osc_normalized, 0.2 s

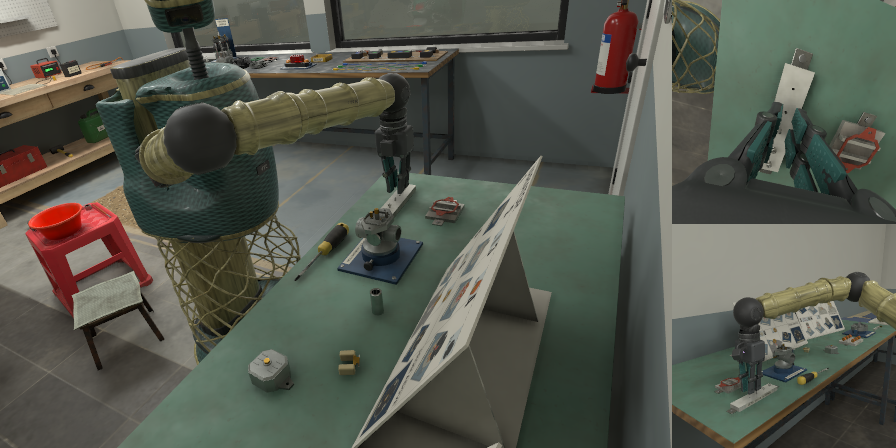R 643 -19 54, 0 0 -100, 100 -3 0, 16. Camera 1047 -978 574, -46 73 -51, 88 46 -13

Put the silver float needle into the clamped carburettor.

[-0.005, -0.005, -0.068, 0.000, 0.000, 0.000, 0.72]
